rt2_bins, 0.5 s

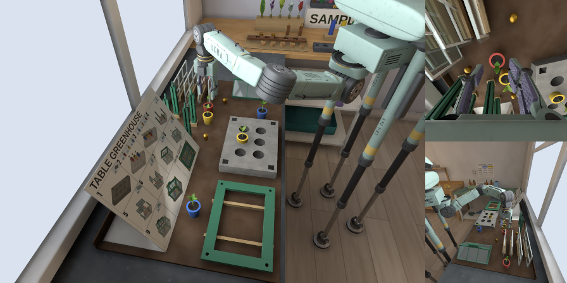R 662 -272 122, 0 0 -100, -71 71 0, 51. Base. Camera 939 649 750, -22 -69 -69, -94 33 -2

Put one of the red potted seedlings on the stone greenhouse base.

0 128 129 120 128 128 128 123 128 128 128
